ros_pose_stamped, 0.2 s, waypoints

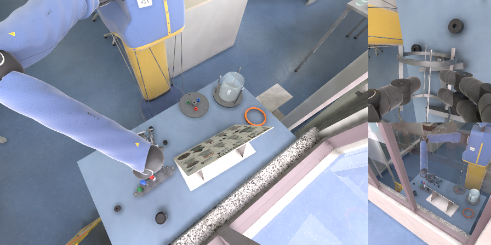R 638 -385 100, -59 18 -79, 76 -21 -61, 25, tips 0 -25 177, 15 23 178, -15 23 178. Base. Camera 962 -373 922, -35 24 -90, 55 83 0
pose: {position: {x: 0.6381, y: -0.3850, z: 0.1002}, orientation: {x: -0.752, y: -0.573, z: 0.191, w: 0.263}}
gripper: {position: 0.0255}
thumb: {thumb_x: 0.0000, thumb_y: -0.0247, thumb_z: 0.1766}
index: {index_x: 0.0152, index_y: 0.0232, index_z: 0.1784}
middle: {middle_x: -0.0152, middle_y: 0.0234, middle_z: 0.1782}
base: {forward: 0.0000, left: 0.0000, turn_left: 0.000}

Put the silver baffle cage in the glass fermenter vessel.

pose: {position: {x: 0.6384, y: -0.3850, z: 0.1002}, orientation: {x: -0.752, y: -0.573, z: 0.191, w: 0.263}}
gripper: {position: 0.0152}
thumb: {thumb_x: 0.0000, thumb_y: -0.0197, thumb_z: 0.1766}
index: {index_x: 0.0152, index_y: 0.0172, index_z: 0.1784}
middle: {middle_x: -0.0152, middle_y: 0.0184, middle_z: 0.1782}
